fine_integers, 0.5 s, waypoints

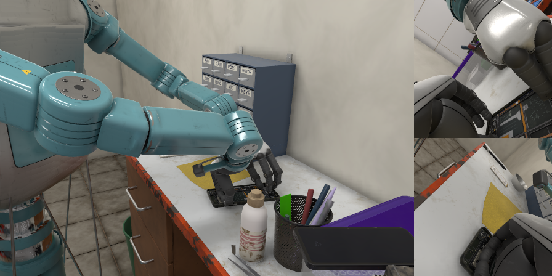R 512 91 0, 12 4 -99, -53 85 -4, 0, tips 17 38 104, 20 49 104, 6 45 63. L 593 159 24, 37 -9 -93, -72 61 -34, 22, tips 14 -29 124, 21 -65 125, 4 -65 125. Camera 655 -542 398, -27 90 -35, 96 29 1
51163,9055,-13,-8311,28954,8,0,1726,3791,10396,1994,4914,10423,649,4477,6296,59262,15899,2439,-12256,25405,-3515,2165,1443,-2880,12444,2107,-6545,12507,421,-6545,12526

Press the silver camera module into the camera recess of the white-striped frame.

51286,8840,2072,-8268,28946,-189,0,1826,4191,10496,1994,4914,10623,650,4457,6662,59427,16001,2969,-12285,25442,-3479,2726,1519,-2327,12452,2104,-6566,12512,423,-6566,12534
